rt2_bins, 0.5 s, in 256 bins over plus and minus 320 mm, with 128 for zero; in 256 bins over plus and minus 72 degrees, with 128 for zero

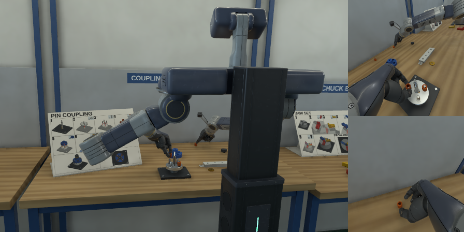R 755 -128 38, 41 44 -80, 76 -65 4, 14, tips 14 26 124, 15 68 125, 7 44 74, -10 40 66, -21 39 59. L 380 150 97, -21 -36 -91, -82 58 -4, 4, tips 15 -34 124, 15 -61 125, 7 -45 63, -10 -42 56, -22 -42 51. Base. Camera -901 463 548, 95 -24 -20, -24 -97 3

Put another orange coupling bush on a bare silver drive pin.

0 128 128 128 128 128 128 217 128 128 128 128 128 128 128 128 128 128 128 128 128 128 128 128 128 127 128 128 127 255 128 128 128 128 128 128 128 128 128 128 128 128 128 128 128 128 128 128
